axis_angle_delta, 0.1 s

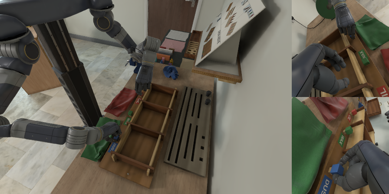R 455 -133 49, 32 16 -93, -29 96 7, 7, tips 15 31 124, 15 62 125, 7 45 62, -10 42 56, -22 41 51. L 425 103 183, 2 -5 -100, -35 94 -5, 22, tips 16 -28 125, 24 -65 125, 7 -65 125, -10 -40 66, -21 -39 59. Base. Camera 774 -312 720, -41 54 -74, 79 62 1

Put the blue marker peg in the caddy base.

right position: 0.0 -0.1 -0.1; gripper: 0.0; thumb: 0.0 0.5 -0.1; index: 0.1 -0.5 -0.1; middle: 0.0 0.0 0.0; ring: 0.0 0.1 0.0; little: 0.0 0.0 0.0
left position: 0.0 0.0 0.0; gripper: 2.2; thumb: 0.0 0.0 0.0; index: 0.0 0.0 0.0; middle: 0.0 0.0 0.0; ring: 0.0 0.0 0.0; little: 0.0 0.0 0.0
base: 0.0 0.0 0.0
